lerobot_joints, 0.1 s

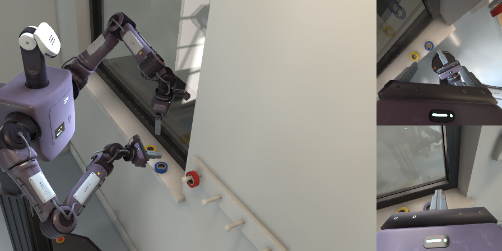R joints 44 23 -85 114 24 -52 46, 487 137 145, 77 54 -34, 55 -83 -8, 0. L joints 144 23 -127 96 -75 47 152, 487 141 315, 0 0 -100, 0 -100 0, 110. Torso joints 870. Camera 716 -993 1146, -9 81 -58, 98 19 11
{"right_j1.pos": 43.6, "right_j2.pos": 23.3, "right_j3.pos": -84.8, "right_j4.pos": 113.5, "right_j5.pos": 24.5, "right_j6.pos": -51.8, "right_j7.pos": 45.9, "right_grip.pos": 0, "left_j1.pos": 144.1, "left_j2.pos": 23.1, "left_j3.pos": -127.4, "left_j4.pos": 95.7, "left_j5.pos": -74.9, "left_j6.pos": 46.9, "left_j7.pos": 152.4, "left_grip.pos": 100, "t1.pos": 870.2}

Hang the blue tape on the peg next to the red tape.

{"right_j1.pos": 42.9, "right_j2.pos": 22.3, "right_j3.pos": -84.1, "right_j4.pos": 113.3, "right_j5.pos": 22.2, "right_j6.pos": -53.9, "right_j7.pos": 46.5, "right_grip.pos": 36, "left_j1.pos": 144.1, "left_j2.pos": 23.1, "left_j3.pos": -127.4, "left_j4.pos": 95.7, "left_j5.pos": -74.9, "left_j6.pos": 46.9, "left_j7.pos": 152.4, "left_grip.pos": 100, "t1.pos": 870.2}
